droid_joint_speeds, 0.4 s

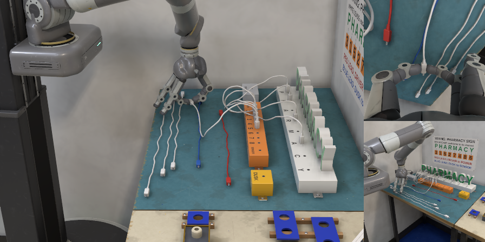R joints 21 70 59 122 111 -63 82, 432 220 831, -1 -1 -100, -87 -49 1, 9, tips 0 -19 157, 30 108 171, 0 13 160, -30 112 168. Torso joints 838. Base. Camera 768 -1593 1660, -18 88 -44, 98 18 -3

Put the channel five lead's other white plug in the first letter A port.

[0.16, -0.28, 0.33, -0.08, 0.57, -0.21, -0.14, 1.00, 0.000, 0.000, 0.000, 0.000, -0.003, 0.004, 0.000, 0.000, 0.000, 0.000, -0.017, 0.010, 0.003, 0.000, 0.000, 0.000]
